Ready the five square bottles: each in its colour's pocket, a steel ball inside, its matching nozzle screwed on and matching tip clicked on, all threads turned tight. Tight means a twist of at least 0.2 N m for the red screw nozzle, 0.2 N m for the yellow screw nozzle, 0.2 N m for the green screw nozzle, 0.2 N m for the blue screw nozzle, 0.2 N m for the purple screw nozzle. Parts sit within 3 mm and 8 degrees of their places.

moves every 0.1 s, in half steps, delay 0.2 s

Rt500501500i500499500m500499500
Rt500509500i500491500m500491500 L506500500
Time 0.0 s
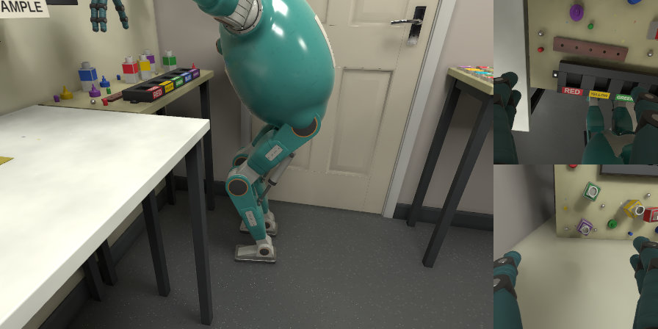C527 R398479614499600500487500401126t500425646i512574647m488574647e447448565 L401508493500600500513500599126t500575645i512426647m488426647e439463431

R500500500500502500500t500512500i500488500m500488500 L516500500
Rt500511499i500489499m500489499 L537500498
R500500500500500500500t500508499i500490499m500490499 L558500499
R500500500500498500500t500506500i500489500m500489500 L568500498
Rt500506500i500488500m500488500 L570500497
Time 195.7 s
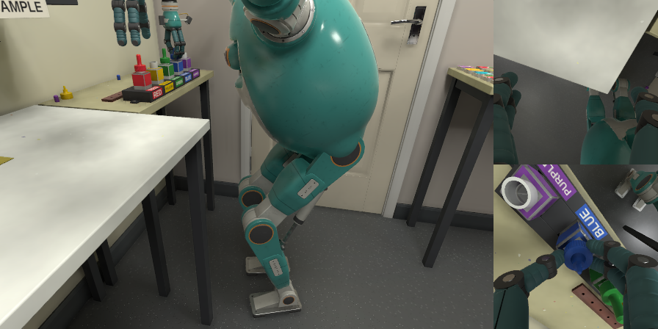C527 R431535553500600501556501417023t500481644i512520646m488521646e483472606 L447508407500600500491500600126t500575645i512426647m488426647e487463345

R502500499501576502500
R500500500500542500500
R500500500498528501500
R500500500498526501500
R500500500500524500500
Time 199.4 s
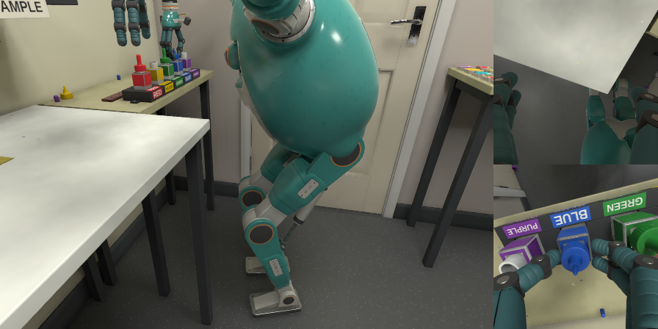C527 R431535553500600500460500408035t500474645i512525646m488527646e484472606 L447508407500600500491500600126t500575645i512426647m488426647e487463345

R498500501500394500500
R499500498499394498500
R499500498499392498500
R500500500500392500500
R500500500500392500500
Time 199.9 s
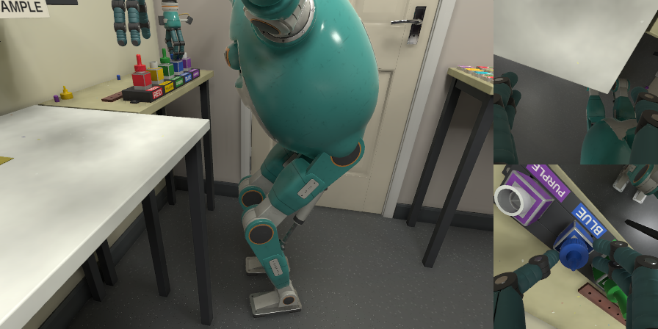C527 R431535553500600500564500423038t500472645i512527646m488527646e483472606 L447508407500600500491500600126t500575645i512426647m488426647e487463345

R499500498500394500500
R499500498500394500500
R499500498500392500500
R499500498499392498500
R500500500499394498500
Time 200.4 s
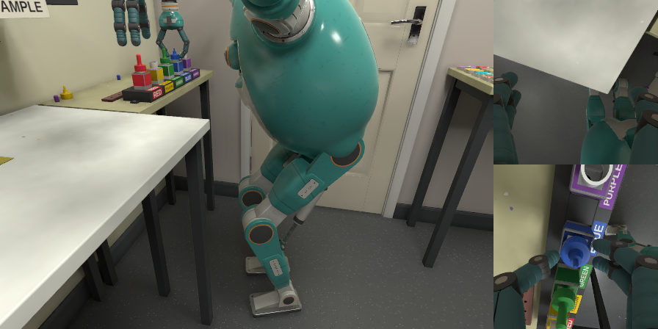C527 R431535553500600500599500514038t500472645i512527646m488527646e483472606 L447508407500600500491500600126t500575645i512426647m488426647e487463345

R502500499500394500500
R502498499500400500500
R500498500500438500500
R500500500500478500500
hold
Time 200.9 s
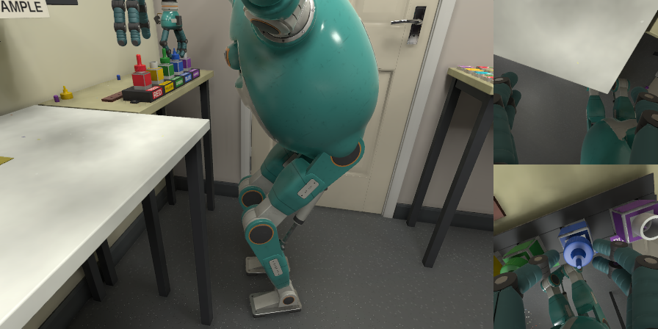C527 R431535552500600501551500586038t500472645i512527646m488527646e483472606 L447508407500600500491500600126t500575645i512426647m488426647e487463345

hold
R499500502t500503500i500496500m500497500
R497500505t500504500m500496500
R497500505i500496500m500496500
Rt500504500i500496500m500496500
Rt500504500i500496500m500496500
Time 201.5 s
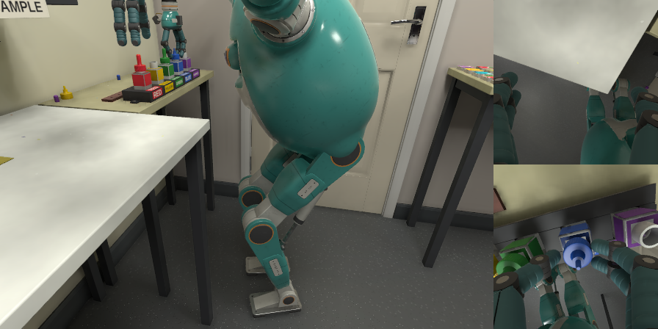C527 R431535553500600501542500591034t500474645i512525646m488525646e483472606 L447508407500600500491500600126t500575645i512426647m488426647e487463345

R500500500500508500500t500499500i500496500m500496500
R500502500500546500500t500504499i500496499m500497499
R500502500500586500500t500518494i500487496m500487496
R500500500500604500500t500530486i500479492m500479492
R500500500500608500500t500532483i500476490m500476490
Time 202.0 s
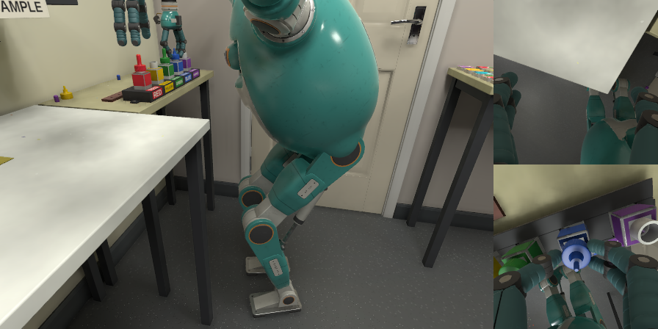C527 R431535553500600501549500587029t500476645i512521647m488522646e483472606 L447508407500600500491500600126t500575645i512426647m488426647e487463345

R498500501501608502500t500532483i500474489m500474489
R498500501501608502500
R501500502500608500500
R501500502500608500500
R498500501501608502500
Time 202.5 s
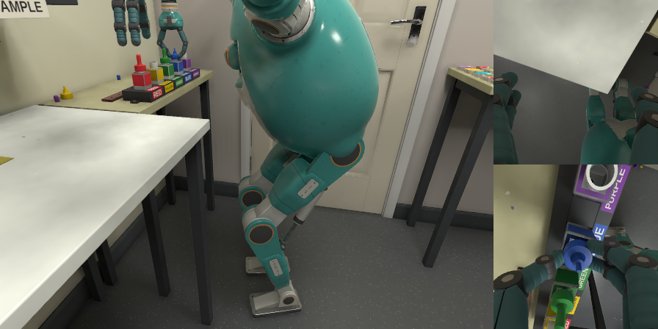C527 R431535553500600500600500497023t500480644i512520646m488521646e483472606 L447508407500600500491500600126t500575645i512426647m488426647e487463345

R501500502501608502500
R501500502500608500500
R500500500500608500500
R500500500502608501500
R501500502502602501500
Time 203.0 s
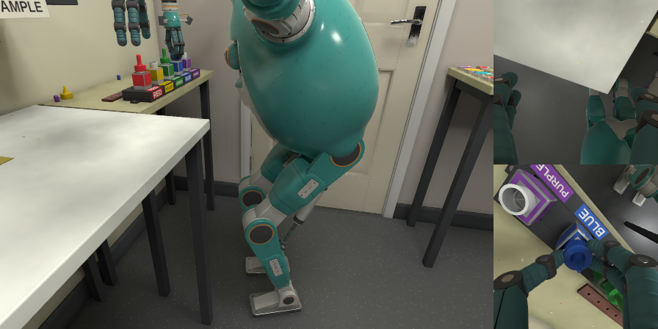C527 R431535554500600500558500419023t500480644i512520646m488521646e484471606 L447508407500600500491500600126t500575645i512426647m488426647e487463345

R501500502500564500500
R501500502500522500500
hold
hold
hold
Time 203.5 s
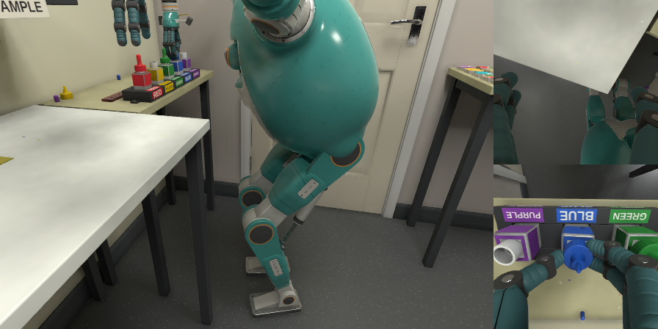C527 R431535554500600499483499401023t500480644i512520646m488521646e485470606 L447508406500600500491500600126t500575645i512426647m488426647e487463345

hold
hold
hold
hold
hold
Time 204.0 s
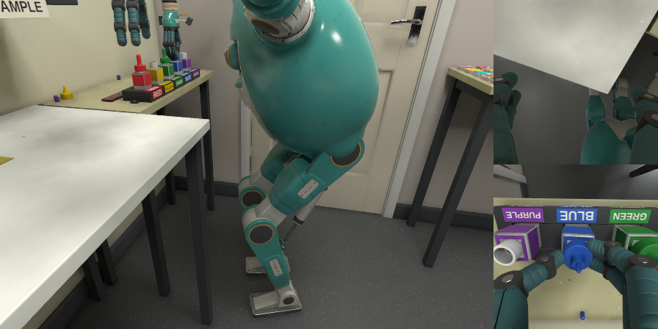C527 R431535554500600499483499401023t500480644i512520646m488521646e485470606 L447508406500600500491500600126t500575645i512426647m488426647e487463345

R501500502502516499500
R501500502502530499500
R500500500502522499500
hold
R501500502
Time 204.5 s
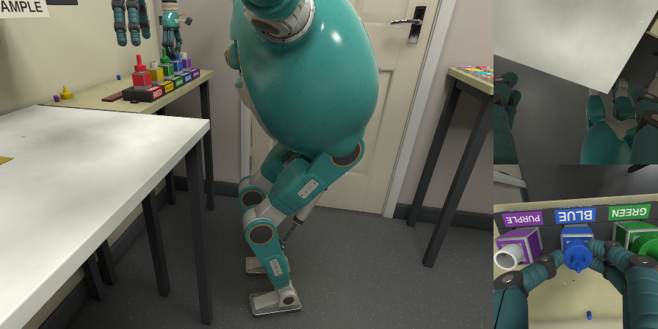C527 R431535554500600500476500403023t500480644i512520646m488521646e484470606 L447508406500600500491500600126t500575645i512426647m488426647e487463345

R501500502500502500500
hold
hold
R501500502502516499500
R501500502502530499500
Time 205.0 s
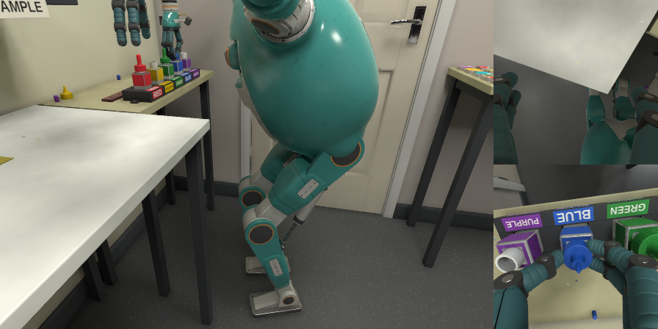C527 R431535554500600499470499405023t500480644i512520646m488521646e485470606 L447508406500600500491500600126t500575645i512426647m488426647e487463345

R501500502502522501500
hold
R501500502500504500500
hold
Rt500530485m500473489
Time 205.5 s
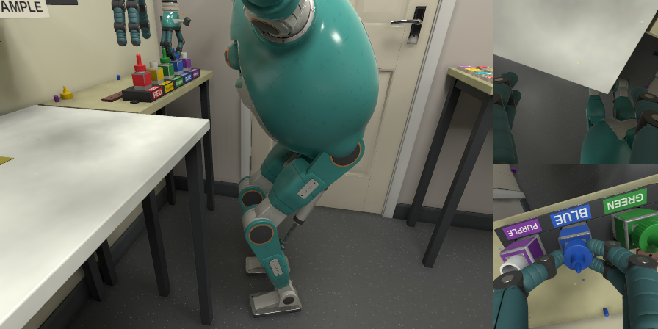C527 R431535554500600500457500410023t500480644i512520646m488521646e485470606 L447508406500600500491500600126t500575645i512426647m488426647e487463345

R501500502502504499500
R501500502502516499500
R501500502502526499500e499496498
R501500502502522499500
hold
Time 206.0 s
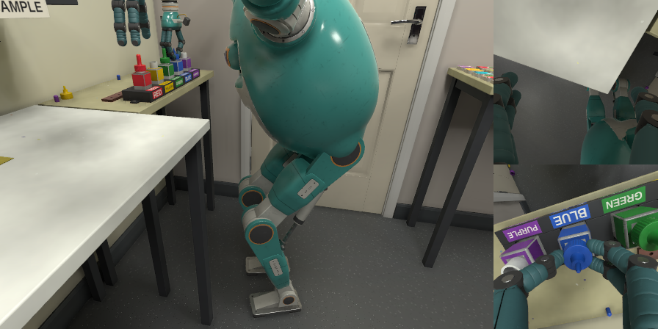C527 R431535554500600499453499412023t500480644i512520646m488521646e485470606 L447508406500600500491500600126t500575645i512426647m488426647e487463345

hold
R499500502500504500500t500525488i500480492m500478491e503488495
R501500502500506500500t500510497i500492498m500491498e506478490
R501500502t500499500i500501500m500501500e502484493
R499500502502502499500t500498500i500502500m500502500e499494498
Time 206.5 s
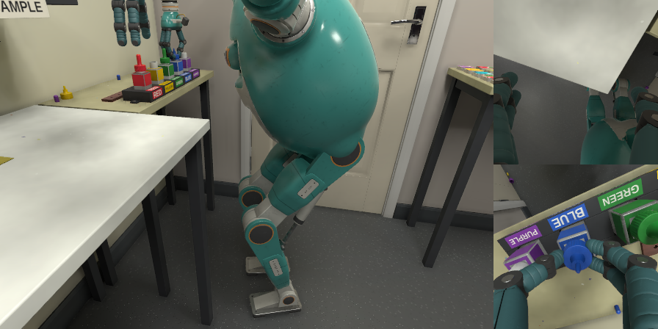C527 R431535554500600499446499416023t500480644i512519646m488521646e485468605 L447508407500600500491500600126t500575645i512426647m488426647e487463345

Rt500497500i500503500m500502500e498500501
R500498500t500497500i500504500m500503500
R500484500
R500468500
R500454500
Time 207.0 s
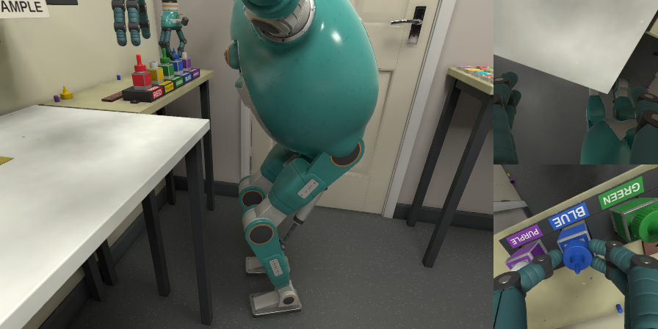C527 R431535554500600500445500417031t500476645i512523646m488524646e485466604 L447508407500600500491500600126t500575645i512426647m488426647e487463345

R500450500t500499500i500502500
R496466501t500498500
R490488501498498501500i500502500m500501500e497498497
R472502504499494502500e486502495
R457506508500490506500e478504494
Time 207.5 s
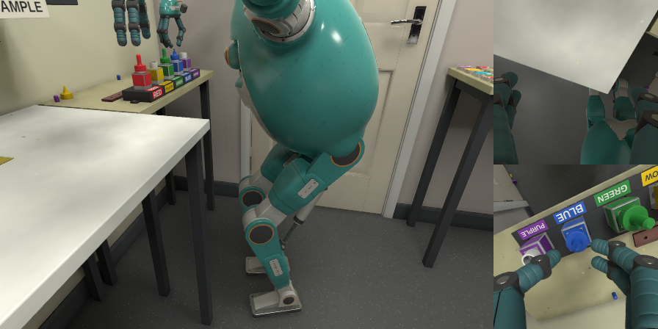C527 R431525554500600500444500417035t500474645i512525646m488526646e487463603 L447508406500600500491500600126t500575645i512426647m488426647e487463345

R442516510500488506500e477476477
R426526510500486508500e472452458
R416534511500482508500
R410540512501480510500
R407544515501480512500
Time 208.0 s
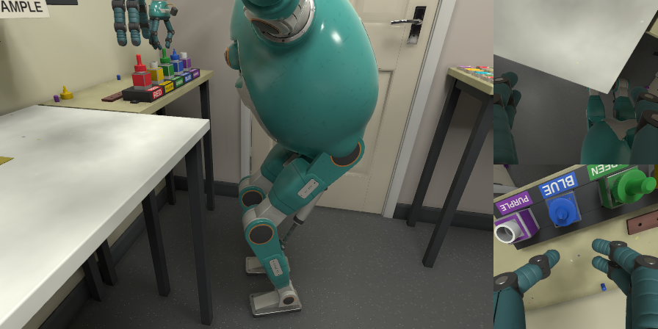C527 R417528556495600499453497412037t500473645i512527646m488527646e481457597 L447508407500600500491500600126t500575645i512426647m488426647e487463345

R407544515501480512500
R407544515501480512500
R407544515501480512500e439526467
R409544515501482512500e441542475
R413542516501482512500e446548477
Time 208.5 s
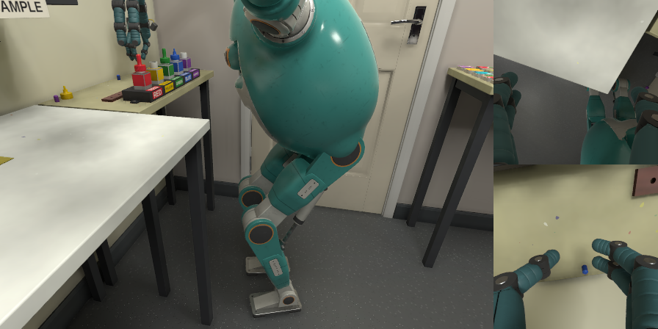C527 R394538559487599499469495405037t500472645i512527646m488527646e465454584 L447508407500600500491500600126t500575645i512426647m488426647e487463345

R425536514503484510500e452546478
R447524510502490508500e470536488
R469514507502494506500e484524496
Re494512502
hold
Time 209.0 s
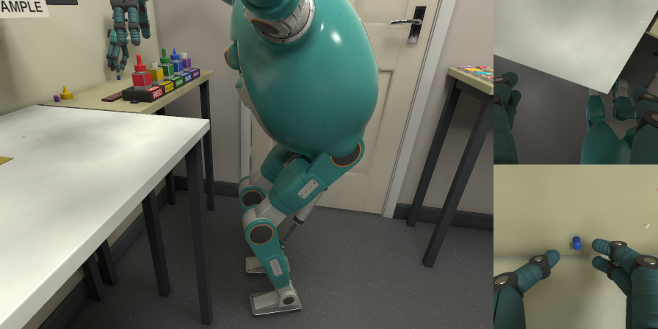C527 R370550562478598498487495401037t500472645i512527646m488527646e452465577 L447508407500600500491500600126t500575645i512426647m488426647e487463345

hold
hold
R499514496t500506500i500494500m500494500
R498528494t500511500i500489500m500488500
R499530496t500511500i500489500m500488500
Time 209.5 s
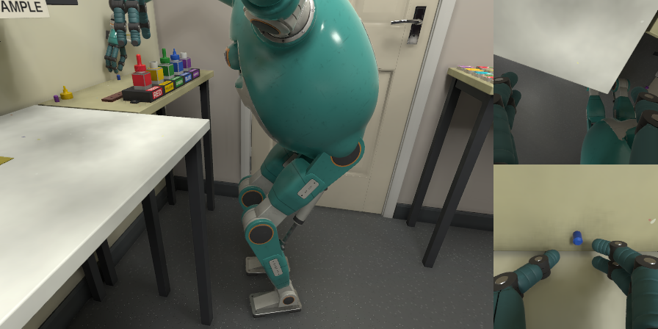C527 R369550562477597498488495401037t500472645i512527646m488527646e451467578 L447508407500600500491500600126t500575645i512426647m488426647e487463345

R499524498t500511500i500489500m500489500
R500514500t500502499i500498499m500498499
Rt500501500i500498500m500497500
Rt500501500m500499500
Rt500505499i500496499m500496499
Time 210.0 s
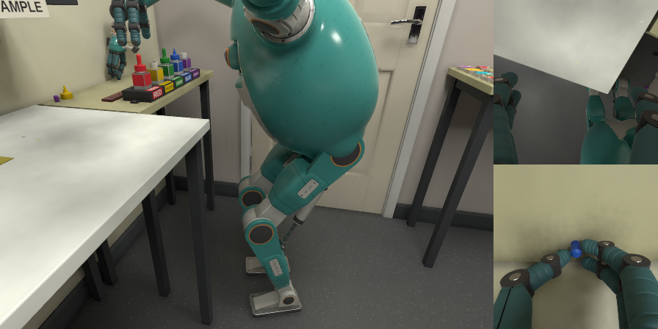C527 R368556561477597498488495401011t500486645i512514646m488514647e449469576 L447508407500600500491500600126t500575645i512426647m488426647e487463345

Rt500501500i500499500m500500501
Rt500501500i500498500m500498500
Rt500504499i500496499m500496499
Rt500502499i500497499m500497499
R500494500
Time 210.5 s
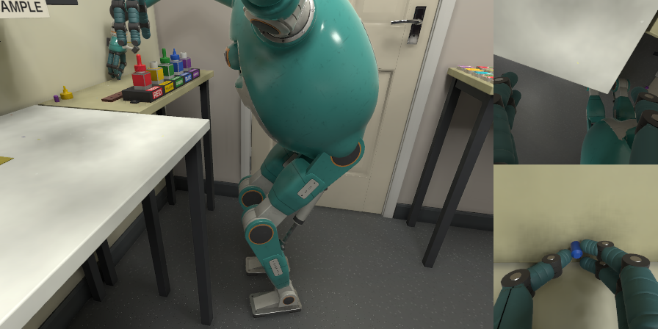C527 R368557562477597498488495401009t500487645i512513646m488512647e449469576 L447508407500600500491500600126t500575645i512426647m488426647e487463345

R502488499t500501500
R512484497499492498500
R526480497501482498500
R548468493503466495500
R568456492503452495500t500502499m500499500
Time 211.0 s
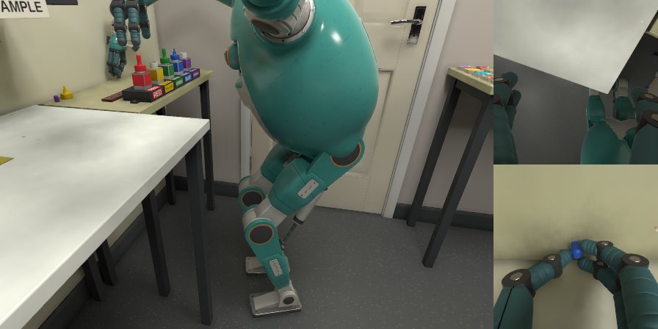C527 R369555561477597498489495401006t500488645i512513646m488509646e450468577 L447508407500600500491500600126t500575645i512426647m488426647e487463345

R580448489501444496500i500497499
R586446489500442494500t500503499
R588444488500440494500t500503499i500496499m500499499
R588444488501440496500t500504499i500495499m500498499
R586444489499440498500
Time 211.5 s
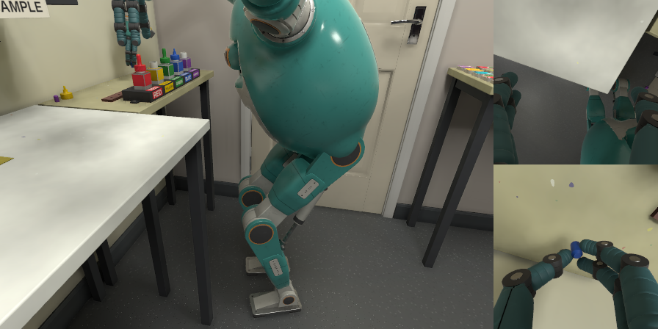C527 R388542559484598491534497406006t500488645i512513646m488508646e465463590 L447508407500600500491500600126t500575645i512426647m488426647e487463345

R586446489497440497500i500494498
R588450488497440497500t500504499m500498500
R586456489496440499500i500493498
R582470490494442500500t500505498
R576484490494446500500e534538524
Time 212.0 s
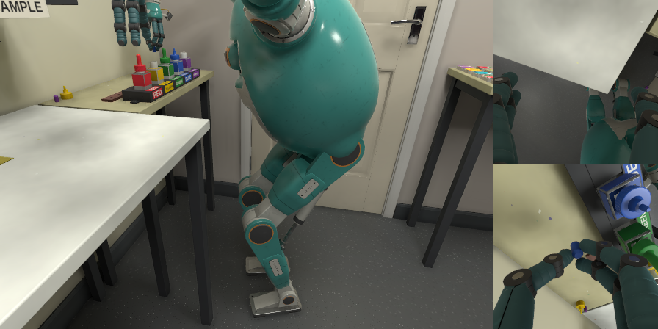C527 R410528556492598484576495435004t500489645i512512647m488507645e481471604 L447508407500600500491500600126t500575645i512426647m488426647e487463345

R556494493496462501500t500503499i500494498e525524514
R534498495498476501500t500502499i500495498m500501500
R516500498498488499500t500501500m500502501
R504500499t500501500i500496499
Rm500502501
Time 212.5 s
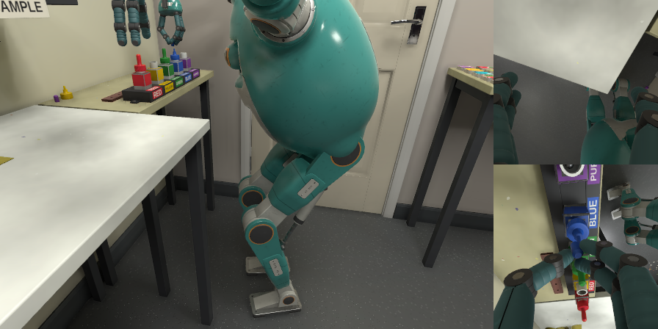C527 R430523553499597478597495477003t500489645i512512647m488505645e489480610 L447508407500600500491500600126t500575645i512426647m488426647e487463345

Ri500497499
R500500500501500498500t500501500
R498506499508500492500
R497510497513498486500m500501500
R499514496510498491500t500501499i500498499
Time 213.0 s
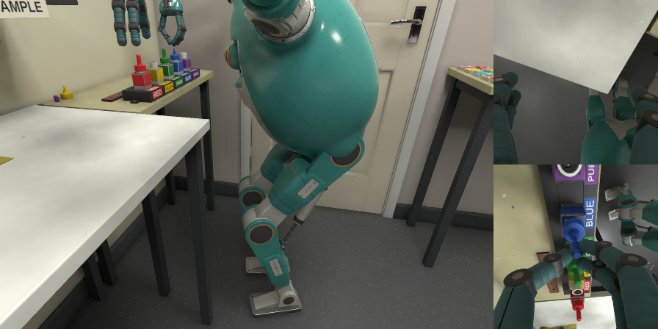C527 R431523553501597477598494479005t500488646i512512647m488508646e489480610 L447508407500600500491500600126t500575645i512426647m488426647e487463345

R499518498
R500516500
R500512500t500502499i500497499
R500508500t500505498i500496498m500498499
Rt500506498i500495498m500497499
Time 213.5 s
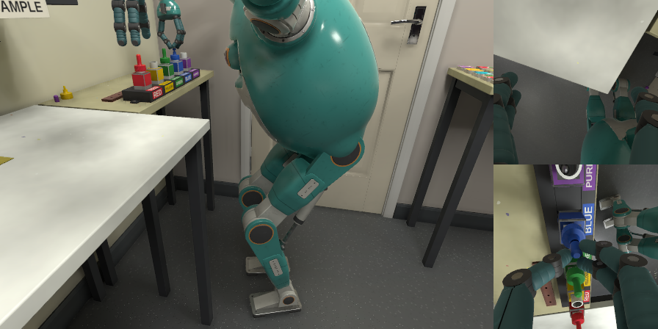C527 R430527552507598484597490479006t500487645i512512647m488508646e485476607 L447508407500600500491500600126t500575645i512426647m488426647e487463345

Rt500506498i500494498m500497499
Ri500493498
Rt500503499i500495499
R500500500500502500500t500501499i500498499m500501500
Rt500499500i500501500m500502500
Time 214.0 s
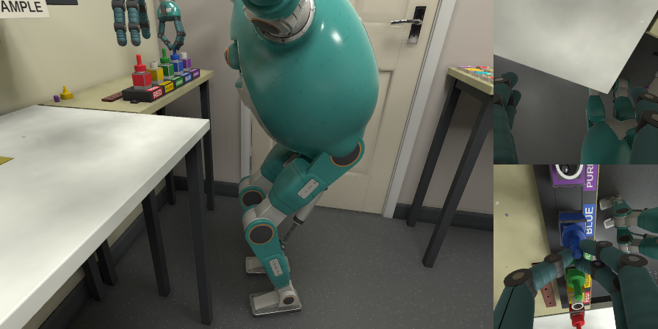C527 R430528552507598483597490479003t500489645i512512647m488506645e485476608 L447508407500600500491500600126t500575645i512426647m488426647e487463345

Rt500498500i500502499m500503500
Rt500497500i500503499m500504500
R500500500500498500500t500495500i500504500m500505501
R500498500502498501500t500491500i500508500m500512501
R501490498519500507500i500506500m500511501
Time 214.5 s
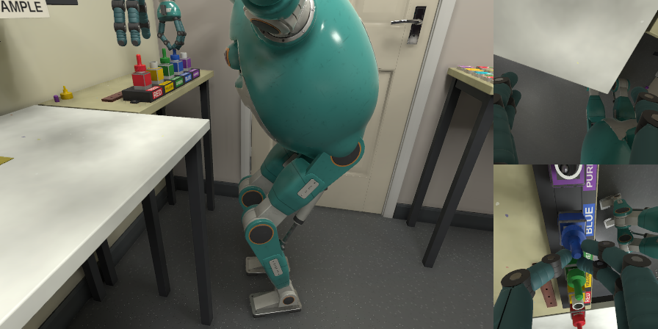C527 R430528552507598483597490478009t500486645i512515646m488509645e486476608 L447508407500600500491500600126t500575645i512426647m488426647e487463345

R505480496533500514500i500504500
R512474497524500510500
R518474499509500504500m500502500
R527484499
R531496498
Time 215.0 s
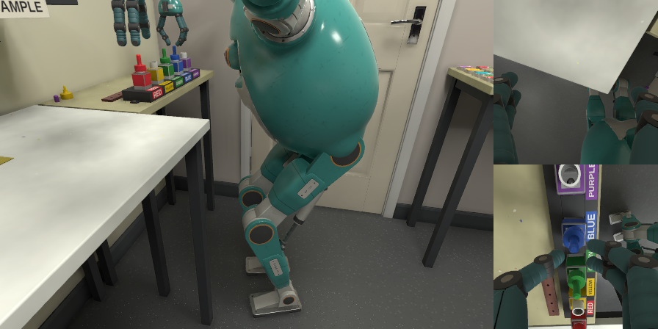C527 R432523552500600500598500478026t500478645i512521646m488520646e484473606 L447508406500600500491500600126t500575645i512426647m488426647e487463345

R522506498
R508512500
R500516500
R500520500
R502524499t500498501
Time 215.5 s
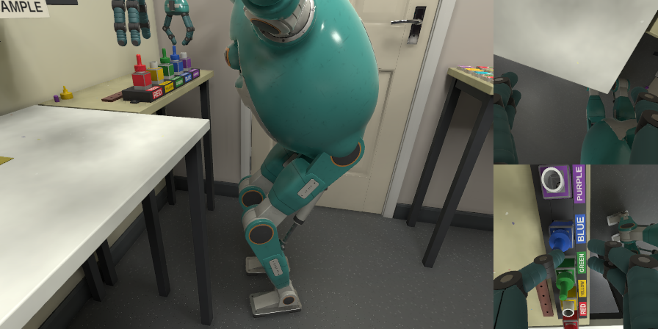C527 R437524552500600500598500478026t500478645i512521646m488521646e486476608 L447508407500600500491500600126t500575645i512426647m488426647e487463345

R502528501t500497502
R502528501t500495503
Rt500494504
Rt500493505
Rt500492505
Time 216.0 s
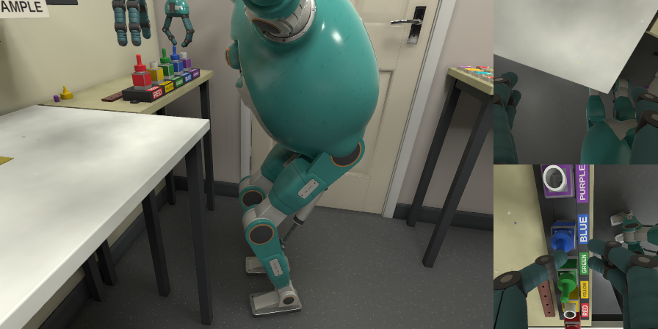C527 R437524552497600501597503478023t500482642i512521646m488521646e486476608 L447508406500600500491500600126t500575645i512426647m488426647e487463345

Rt500491505
Rt500490505
Rt500489505
Rt500488505
Rt500488505
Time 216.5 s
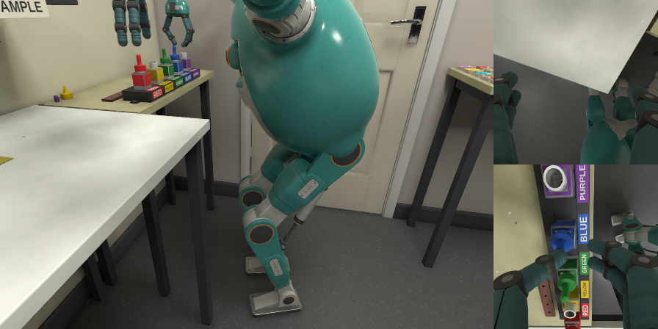C527 R437524551497600501597504478023t500481643i512521646m488521646e486476608 L447508406500600500491500600126t500575645i512426647m488426647e487463345

hold
Rt500488505
Rt500488505
Rt500487505
Rt500487505
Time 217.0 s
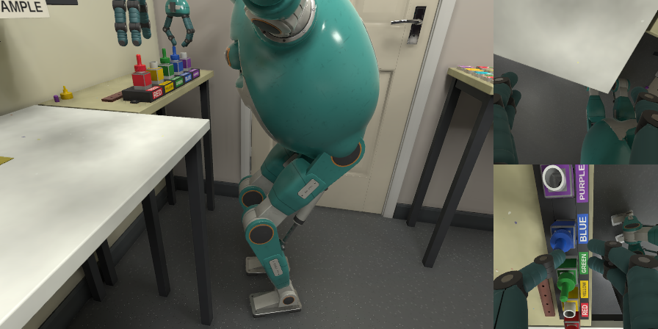C527 R437524551496600501597504478025t500479644i512521646m488521646e486476608 L447508406500600500491500600126t500575645i512426647m488426647e487463345

Rt500487505
Rt500486505
hold
hold
Rt500486504
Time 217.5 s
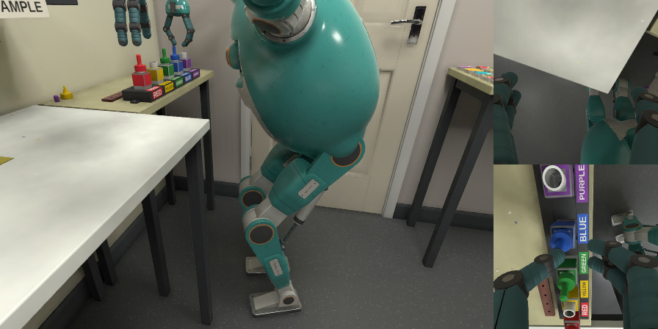C527 R437524551496600501597504478026t500479646i512521646m488521646e486477608 L447508406500600500491500600126t500575645i512426647m488426647e487463345

hold
R501518502t500477502i500509500m500509500
R499500502t500466500i500517500m500517500
R497484503t500457497i500523500m500524500
R498472501t500466495i500526500m500526500
R502464499t500483498i500527500m500527500
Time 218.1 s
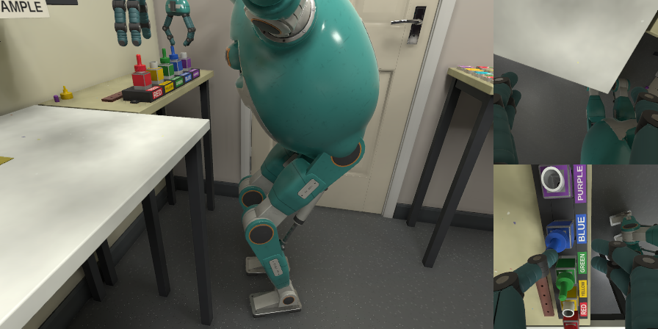C527 R437523552498600501598502478050t500462647i512529647m488529646e486476608 L447508406500600500491500600126t500575645i512426647m488426647e487463345

R502464499t500489500i500528499m500525500
R500474500t500495503i500520500m500520500
R498488501t500497502i500512499m500512499
Rt500498501
Rt500499500
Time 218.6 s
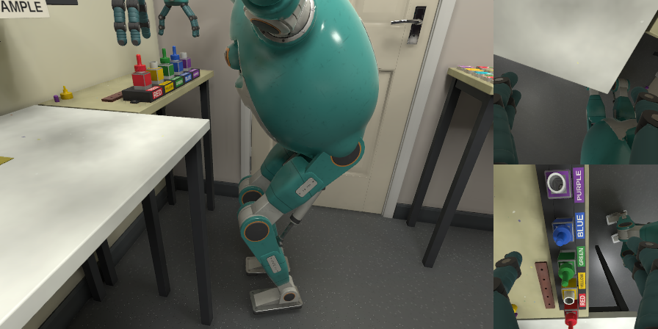C527 R437515552500600500598500478126t500426645i512570647m488569647e485474607 L447508407500600500491500600126t500575645i512426647m488426647e487463345

R500502500m500501500
B497501500
B489505500
B478509500
B467514500
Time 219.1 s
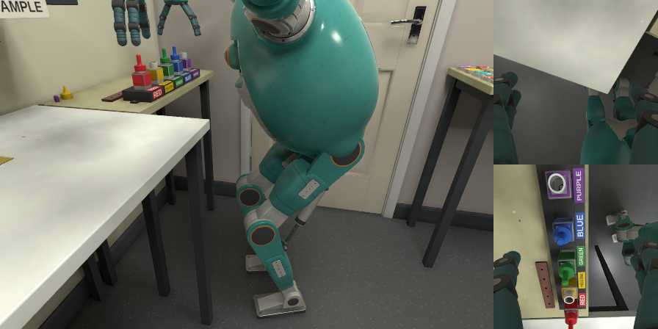C527 R437515552500600500598500478126t500425646i512574646m488574646e485474607 L447508407500600500491500600126t500575645i512426647m488426647e487463345

B457518500
B450521500
B446523500
B443524499
B441524499
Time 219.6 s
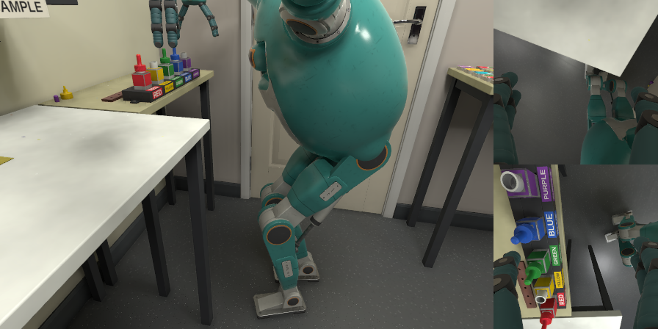C527 R457515545500600500598500478126t500425646i512574646m488574646e505474600 L467508400500600500491500600126t500575645i512426647m488426647e507463339

B442524500
B446523500
B451520500
B458517500
B467513500
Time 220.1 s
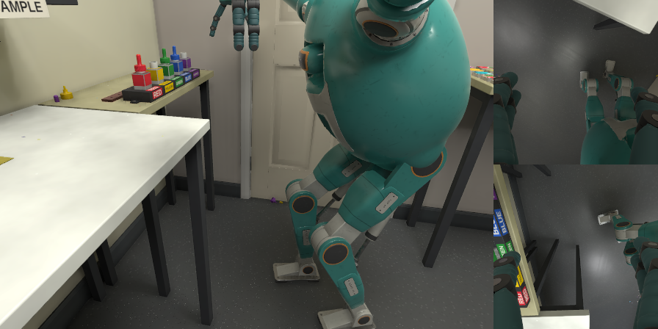C527 R491515535500600500598500478126t500425646i512574646m488574646e538474590 L500508390499600500491500600126t500575645i512426647m488426647e540463328

B478509500
B489505500
hold
hold
hold
